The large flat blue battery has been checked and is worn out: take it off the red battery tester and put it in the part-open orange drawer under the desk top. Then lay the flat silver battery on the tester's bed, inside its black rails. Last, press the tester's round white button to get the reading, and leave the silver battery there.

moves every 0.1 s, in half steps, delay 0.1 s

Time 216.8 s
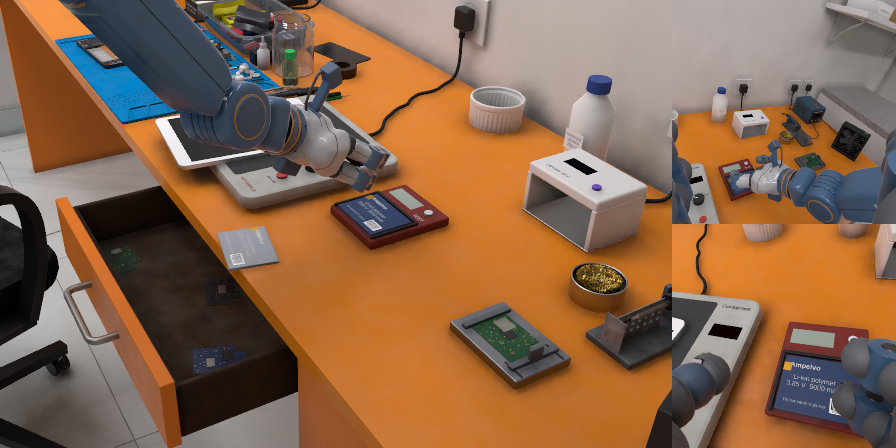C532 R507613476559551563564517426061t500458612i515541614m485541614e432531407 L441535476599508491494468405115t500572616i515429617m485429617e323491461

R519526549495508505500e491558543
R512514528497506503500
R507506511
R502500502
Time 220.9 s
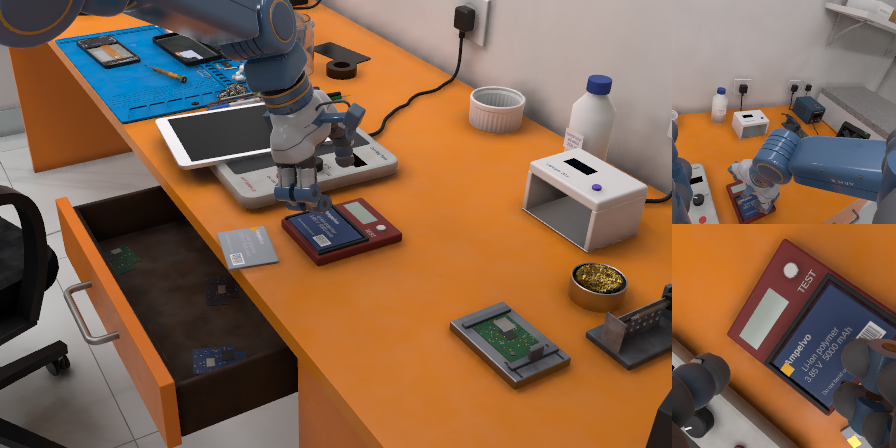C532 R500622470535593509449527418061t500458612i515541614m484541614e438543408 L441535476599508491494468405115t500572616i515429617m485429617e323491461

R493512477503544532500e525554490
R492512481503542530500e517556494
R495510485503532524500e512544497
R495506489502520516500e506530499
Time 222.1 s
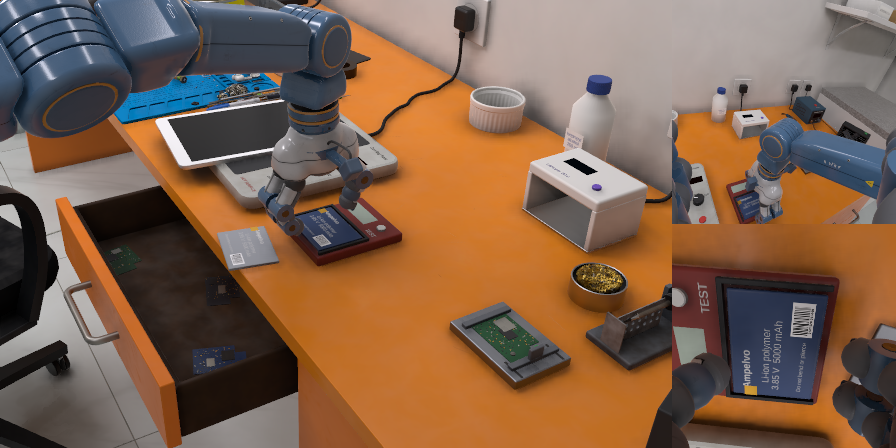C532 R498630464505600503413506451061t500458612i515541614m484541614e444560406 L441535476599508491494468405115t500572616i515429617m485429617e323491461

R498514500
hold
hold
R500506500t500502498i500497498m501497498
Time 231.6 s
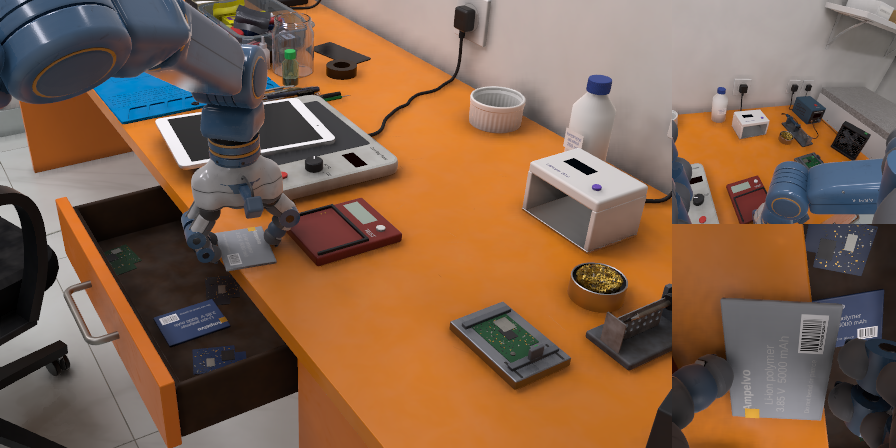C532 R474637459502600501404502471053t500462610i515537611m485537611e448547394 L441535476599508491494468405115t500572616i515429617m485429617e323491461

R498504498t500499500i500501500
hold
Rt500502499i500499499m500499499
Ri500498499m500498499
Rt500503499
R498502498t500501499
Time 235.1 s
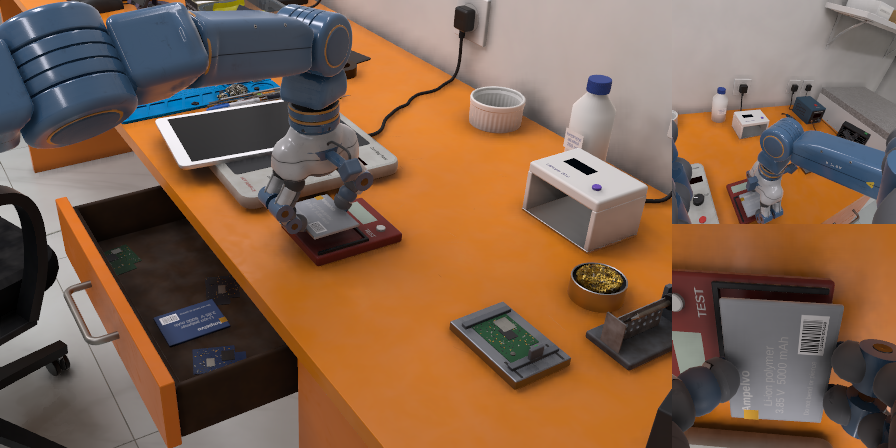C532 R497629463504600502412505453048t500464608i515535609m485534610e446562404 L441535476599508491494468405115t500572616i515429617m485429617e323491461

R496524501
R500518500
hold
hold
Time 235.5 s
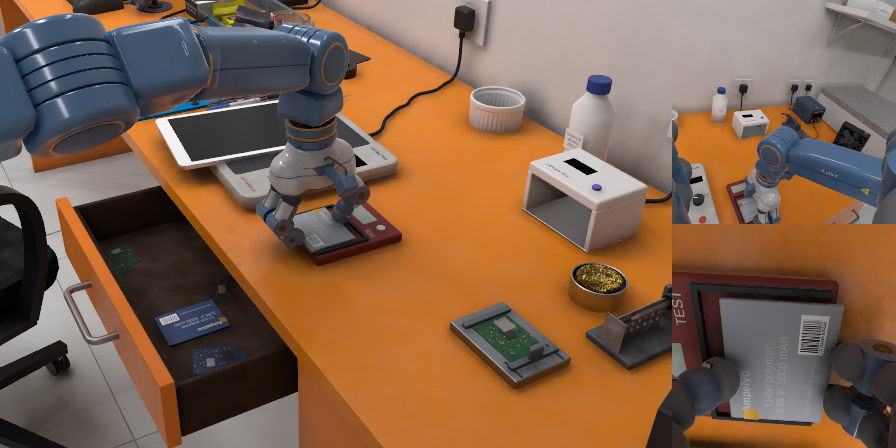C532 R497634464504600502412505453048t500464608i515535609m485534610e446564404 L441535476599508491494468405115t500572616i515429617m485429617e323491461

hold
Rm500498499
R500496500t500501500i500499500m500499500
R500494500502500498500t500499500i500501500m500501500
R500496500503500493500t500498501i500502501m500502501
R502496502505500493500t500497502i500503502m500503502
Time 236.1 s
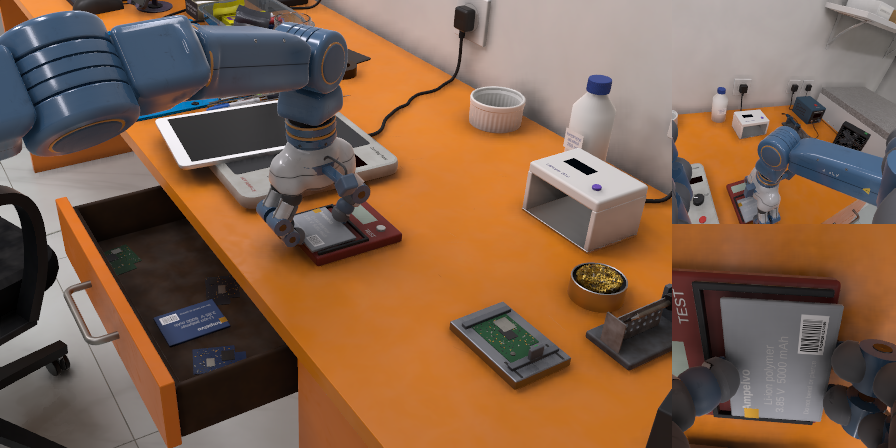C532 R497633464506600503412506453048t500464608i515535610m485535610e446564404 L441535476599508491494468405115t500572616i515429617m485429617e323491461

R507496503505500493500t500496502i500504502m500503502
R509498504503500495500i500503502
R512498506502500498500m500502501
R521496512503500493500
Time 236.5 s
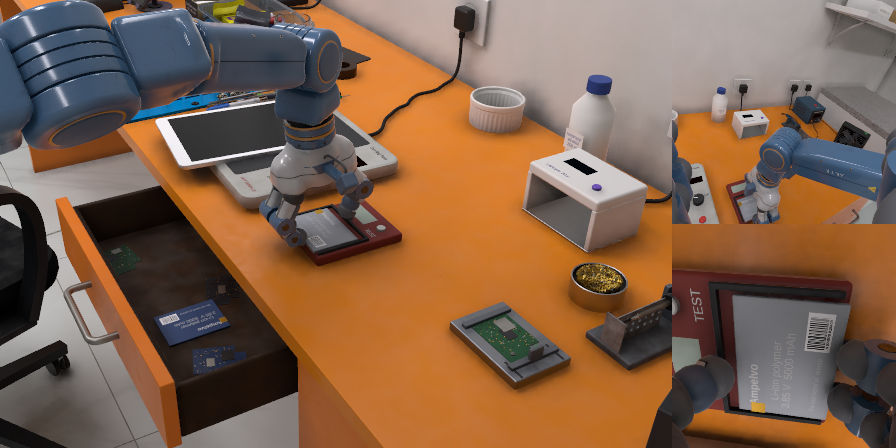C532 R498633464510599505412511453054t500461610i515538611m485537611e447561401 L441535476599508491494468405115t500572616i515429617m485429617e323491461

R530496516506500488500
R531494518507500486500
R530494516509500486500
R526496515507500486500
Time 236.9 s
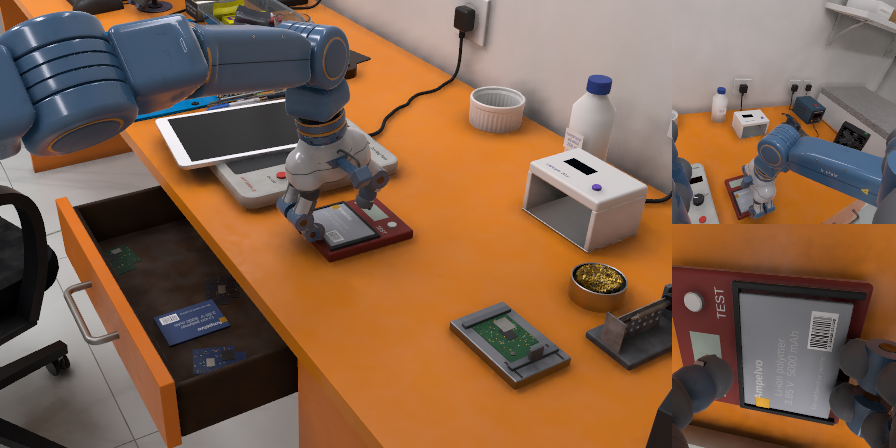C532 R505632468518598510414520454056t500460610i515539612m485539612e446564404 L441535476599508491494468405115t500572616i515429617m485429617e323491461

R523496511507500486500
R519494510506500488500
R516496507504500491500
R510498506505500493500
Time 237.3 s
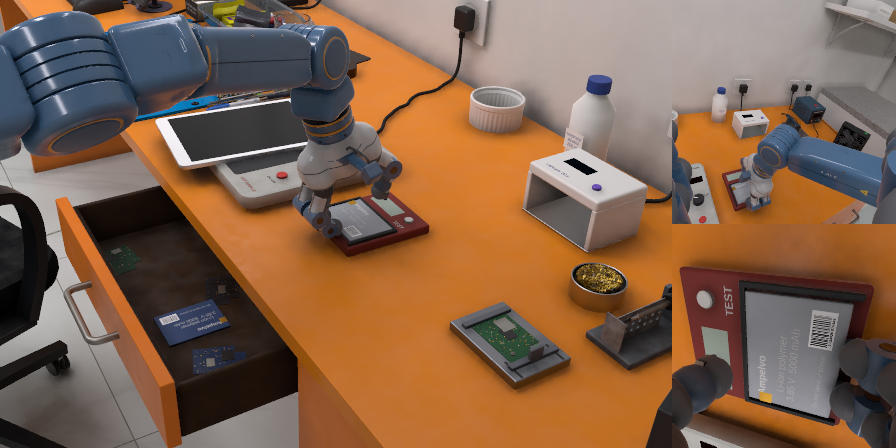C532 R509631470527595514416530455057t500460610i515539612m485539612e446564405 L441535476599508491494468405115t500572616i515429617m485429617e323491461

R507498503
R502496500
R496492499
R495484497
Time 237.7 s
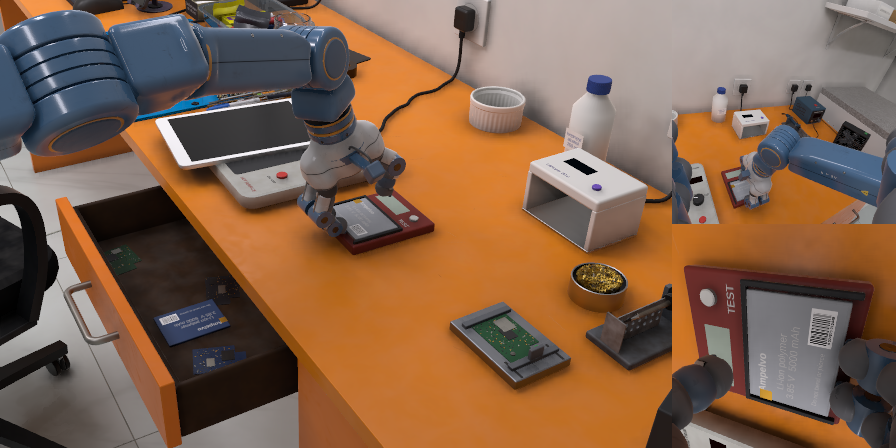C532 R510630471529594516417533455057t500460610i515539612m485539612e446564404 L441535476599508491494468405115t500572616i515429617m485429617e323491461

R495476497
R498472498
R498474500
R500482500
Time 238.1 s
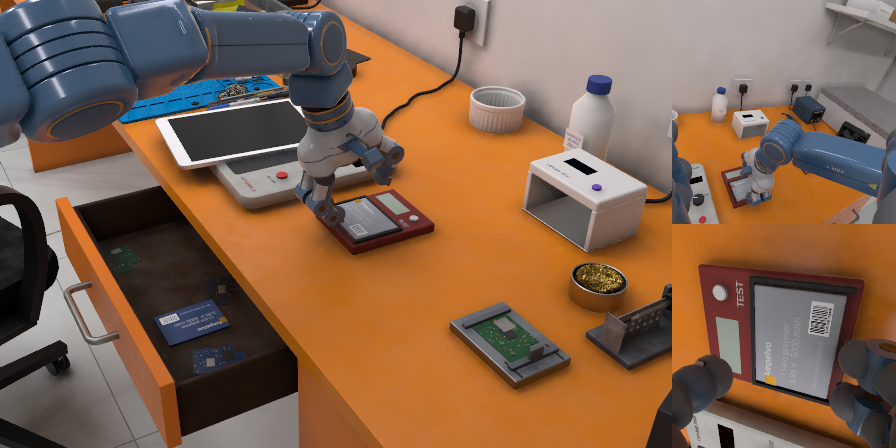C532 R510625471529594516417533455057t500460610i515539612m485539612e446560403 L441535476599508491494468405115t500572616i515429617m485429617e323491461

hold
hold
hold
R505492505496488491500t500495504i500505503m500505503
R514486509490476484500t500489506i500511505m500509505
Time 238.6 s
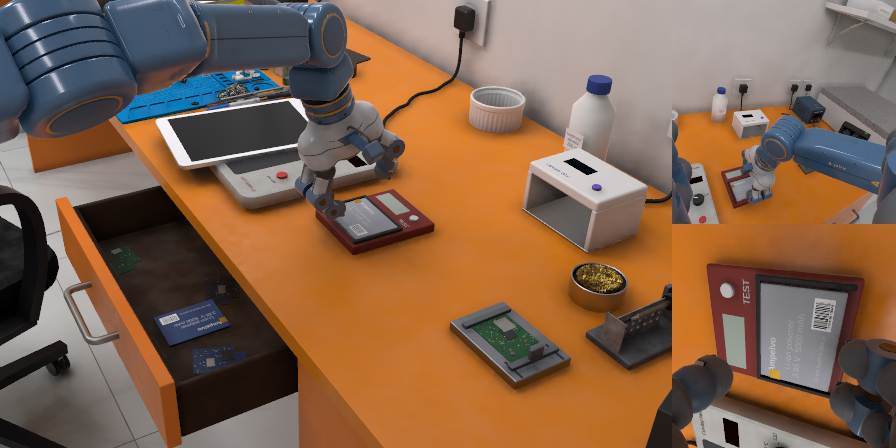C532 R510624471529594516417533455057t500460610i515539612m485539612e446559403 L441535476599508491494468405115t500572616i515429617m485429617e323491461

R522480516487466476500t500489505m500510504
R529478518485456469500m500508503
R529478520484452467500
R531482518482452467500i500502500
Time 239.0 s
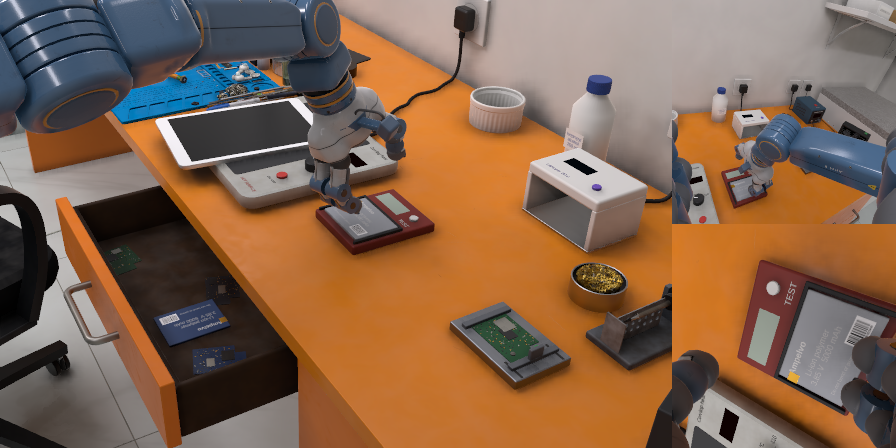C532 R514620474541590516438541433077t500449616i515549617m485548617e445558405 L441535476599508491494468405115t500572616i515429617m485429617e323491461

R531490520482452465500m500501500e495498507
R531498520484452465500e499498504
R529504520484452467500
R531510518484454467500
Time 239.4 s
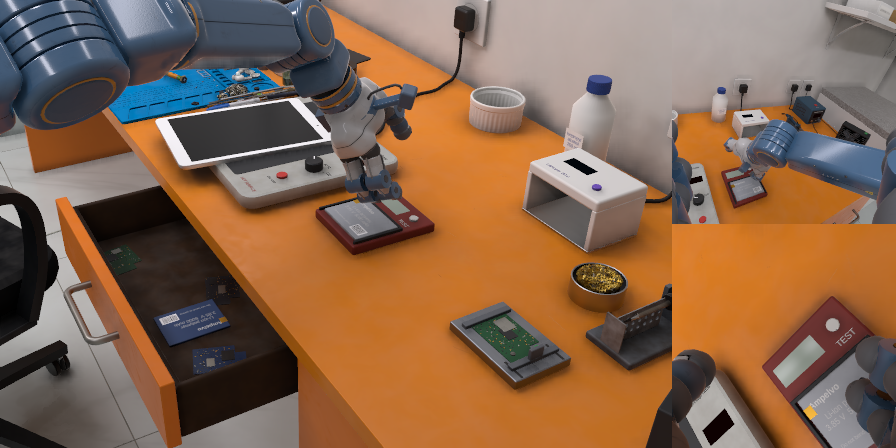C532 R521618478556579523478541412080t500448616i515550617m485551618e444558406 L441535476599508491494468405115t500572616i515429617m485429617e323491461

R528520516485460471500
R521524514488466476500
R512528508493480487500
R504528501
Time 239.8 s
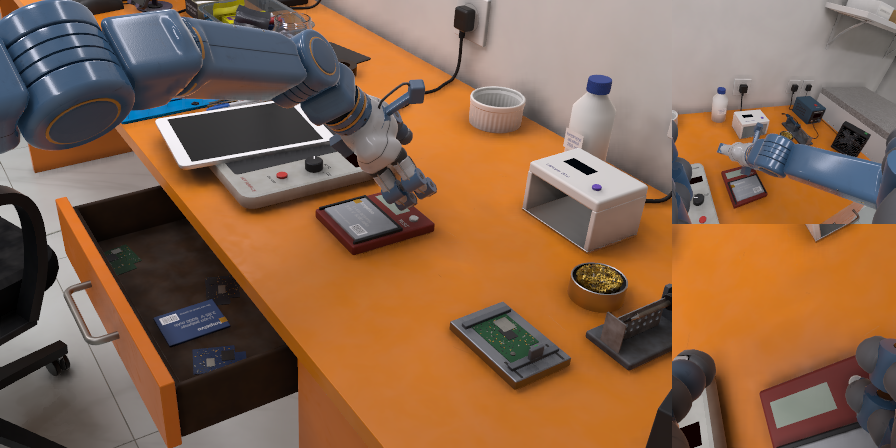C532 R527622482564569534515532406080t500448616i515550617m485551618e445563406 L441535476599508491494468405115t500572616i515429617m485429617e323491461

R500524500
R500516500
R498512500
Rm497501500
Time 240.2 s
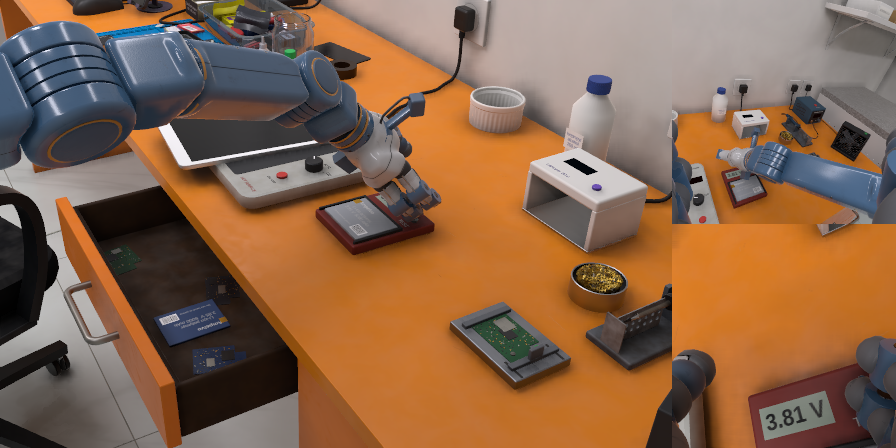C532 R528626482564568535518530407079t500448616i515550617m487550617e445568407 L441535476599508491494468405115t500572616i515429617m485429617e323491461

R500508500502500500500m497502500
R500506500
hold
R500502500t500498500i500502500m495505501
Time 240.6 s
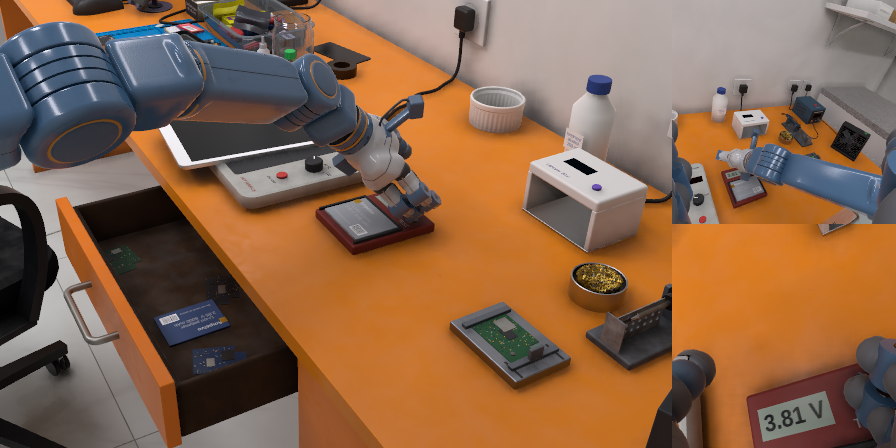C532 R528627482565568535519530407079t500448616i515550617m488549617e444568407 L441535476599508491494468405115t500572616i515429617m485429617e323491461

R498484498t500492500i500508500m495512500
R495460497t500490500i500510500m495517499
R479438490498498500500m496514499
R461428482496496499500m500505500
